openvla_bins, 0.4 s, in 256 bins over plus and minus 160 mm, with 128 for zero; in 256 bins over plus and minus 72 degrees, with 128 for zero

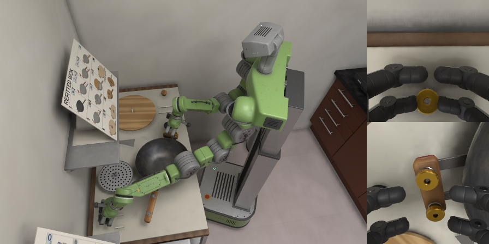R -67 52 1510, -20 56 80, -35 72 -60, 41, tips 19 -29 131, 18 28 131, -18 28 131, -18 -28 131. L -398 464 1271, -56 57 60, -12 -77 62, 5, tips 18 13 127, 18 -8 126, -18 -17 129, -18 17 129. Base. Camera 1327, 2 -63 -78

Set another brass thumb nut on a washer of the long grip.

128 128 128 128 128 128 82 128 128 128 128 128 128 128 128 128 128 128 128 191 96 121 127 143 147 10 128 128 128 128 128 128 128 128 128 128 128 128 128 128 128
